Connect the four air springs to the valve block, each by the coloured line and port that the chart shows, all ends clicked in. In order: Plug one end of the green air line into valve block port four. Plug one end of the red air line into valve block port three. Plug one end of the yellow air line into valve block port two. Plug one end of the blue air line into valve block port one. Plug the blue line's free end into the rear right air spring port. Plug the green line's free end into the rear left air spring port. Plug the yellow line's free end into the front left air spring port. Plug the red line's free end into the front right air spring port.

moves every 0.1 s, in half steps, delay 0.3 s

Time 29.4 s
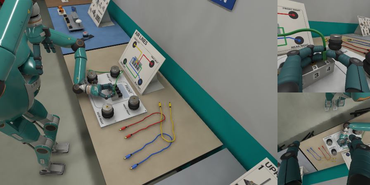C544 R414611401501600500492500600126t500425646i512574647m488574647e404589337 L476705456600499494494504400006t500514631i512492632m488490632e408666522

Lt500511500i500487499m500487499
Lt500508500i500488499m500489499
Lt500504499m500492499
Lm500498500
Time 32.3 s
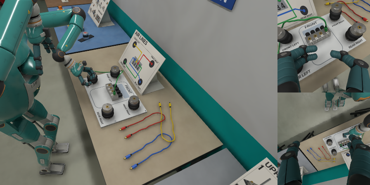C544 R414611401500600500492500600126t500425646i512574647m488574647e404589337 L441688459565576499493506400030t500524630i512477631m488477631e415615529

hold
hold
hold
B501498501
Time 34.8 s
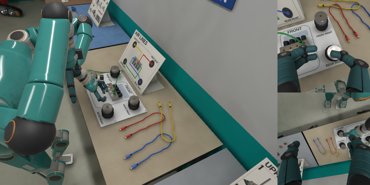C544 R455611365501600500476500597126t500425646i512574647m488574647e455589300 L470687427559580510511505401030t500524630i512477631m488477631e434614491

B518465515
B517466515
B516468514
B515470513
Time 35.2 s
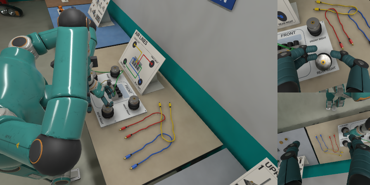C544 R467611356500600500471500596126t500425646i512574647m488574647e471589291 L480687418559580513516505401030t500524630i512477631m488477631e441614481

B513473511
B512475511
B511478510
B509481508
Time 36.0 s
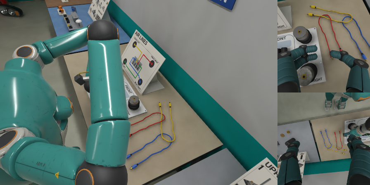C544 R486612344500600500465500594126t500425646i512574647m488574647e493589280 L494687407557580517522505403030t500524630i512477631m488477631e451614467

hold
hold
B500499500
B501498501
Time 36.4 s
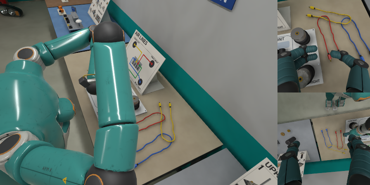C544 R488611343500600500464500593126t500425646i512574647m488574647e496589279 L495687406557580518523505403030t500524630i512477631m488477631e452614466

B501497501
B502496501
B502495502
B503495503
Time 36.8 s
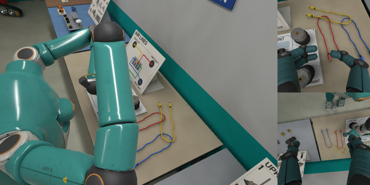C544 R488611343501600500464500593126t500425646i512574647m488574647e496589278 L496687406557580518523505403030t500524630i512477631m488477631e452614465

B503494503
B503493503
B504493503
B504493503
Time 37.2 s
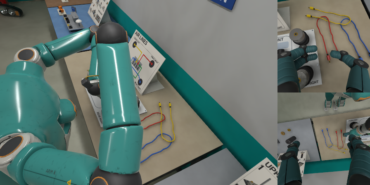C544 R490611342501600500463500593126t500425646i512574647m488574647e499589277 L497687405557580518524505403030t500524630i512477631m488477631e454614464

B504492503
B504491504
B504491504
B504491504
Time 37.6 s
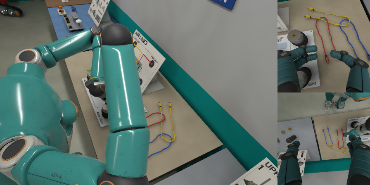C544 R493611340500600500463500593126t500425646i512574647m488574647e502589276 L499687404557580519525505403030t500524630i512477631m488477631e455614462

B505490504
B505490504
B505490504
B505490504
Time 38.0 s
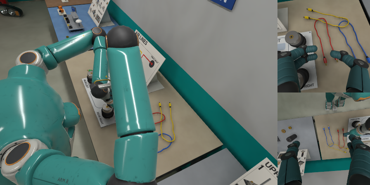C544 R496611338501600500461500592126t500425646i512574647m488574647e507589274 L502687402557580519526505403030t500524630i512477631m488477631e457614460

B505491504
B504491504
B504491504
B504491504
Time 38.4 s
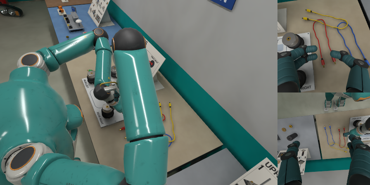C544 R500611336501600500460500592126t500425646i512574647m488574647e511589272 L505687400557580520527505404030t500524630i512477631m488477631e459614457

B504491504
B504492504
B504492503
B504493503
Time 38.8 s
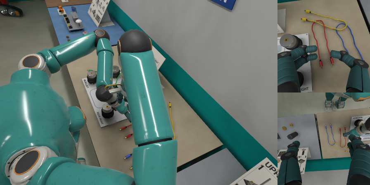C544 R503611334501600500459500591126t500425646i512574647m488574647e515589271 L508687398556580521528505404030t500524630i512477631m488477631e461614455

B503494503
B503494502
B503495502
B502496502
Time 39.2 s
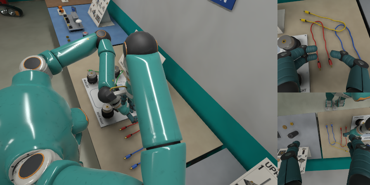C544 R506611333500600500458500591126t500425646i512574647m488574647e519589269 L510687397556580521529505404030t500524630i512477631m488477631e463614453

B501496502
B501497501
hold
B501499500
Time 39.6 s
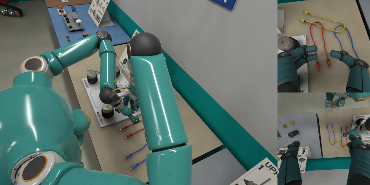C544 R508611332500600500458500591126t500425646i512574647m488574647e521589269 L511687396556580522530505405030t500524630i512477631m488477631e464614452

hold
hold
hold
hold
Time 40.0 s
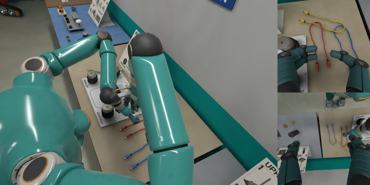C544 R508611332501600500458500591126t500425646i512574647m488574647e521589268 L512687396556580522530505405030t500524630i512477631m488477631e464614452

hold
hold
hold
hold
hold
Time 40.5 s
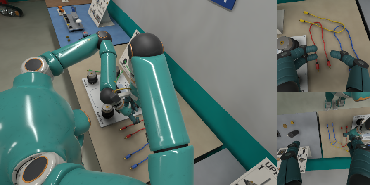C544 R508611332500600500458500591126t500425646i512574647m488574647e521589268 L512687395556580522530505405030t500524630i512477631m488477631e464614452

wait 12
L488522488491492515500
L479546477481482532500
L477562473478478538500
L478566475479480537500
L480574480479480537500
L485578485478480538500
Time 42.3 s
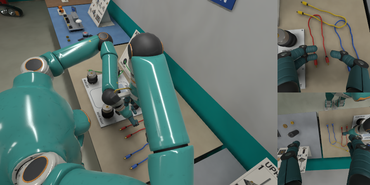C544 R508611332501600500458500591126t500425646i512574647m488574647e521589268 L508694392542589518537502407030t500524630i512477631m488477631e466619450

L492582491478480538500
L498578495480482533500
L499560498487488521500
L497538499
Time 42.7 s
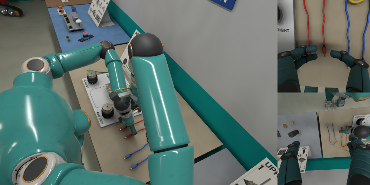C544 R508611332501600500458500591126t500425646i512574647m488574647e521589268 L504710388512599507551500414030t500524630i512477631m488477631e468631449

L500522500
L500516500
hold
hold
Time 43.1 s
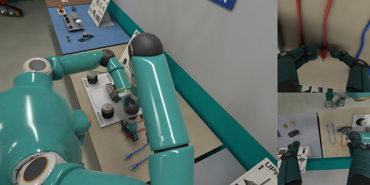C544 R508611332501600500458500591126t500425646i512574647m488574647e521589268 L503722387499600500557500418030t500524630i512477631m488477631e468638448

hold
Lt500494500i500504500m500505500
Li500505500
Lt500494500i500505500m500505500
Li500505500m500505500
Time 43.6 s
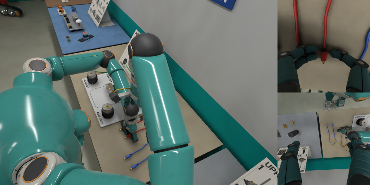C544 R508611332501600500458500591126t500425646i512574647m488574647e521589268 L503723387500600500557500418030t500524630i512477631m488477631e468639448

Lt500498500i500505500m500505500
Lt500498500i500505500m500505500
Lt500497500i500505500m500505500
Lt500496500i500505500m500505500
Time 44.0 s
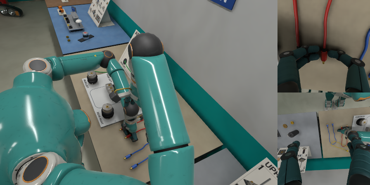C544 R508611332500600500458500591126t500425646i512574647m488574647e521589268 L504723387500600500557500418017t500518630i512483631m488483631e468639448

Lt500501500i500505500m500500499
Li500505500
Lt500499499i500500499m500502499
Lt500491495i500503497m500507497
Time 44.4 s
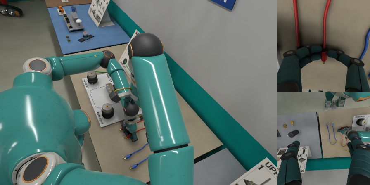C544 R508611332501600500458500591126t500425646i512574647m488574647e521589268 L504723387500600500557500418011t500516630i512489631m488487632e468639448

Lt500486492i500507495m500511495
L500496500i500509495m500511494
L500490500t500491495i500507497m500509496
L500480500t500494497i500505498m500507497
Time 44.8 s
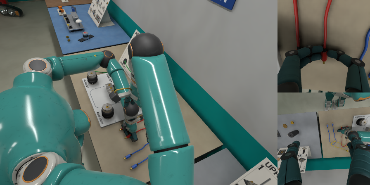C544 R508611332500600500458500591126t500425646i512574647m488574647e521589268 L504723387500600500557500418009t500515629i512490630m488488630e468639448

L500472500t500493496i500506497m500508497
L500468500t500492496
L500472500t500491495i500507496m500509496
L500482500t500490495i500508496
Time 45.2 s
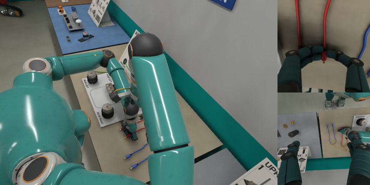C544 R508611332500600500458500591126t500425646i512574647m488574647e521589268 L504720387500600500557500418007t500514629i512491630m488489630e468637448

Lt500490494m500510495
Lt500489494
Lt500489493i500509495m500511495
L500496500t500488493
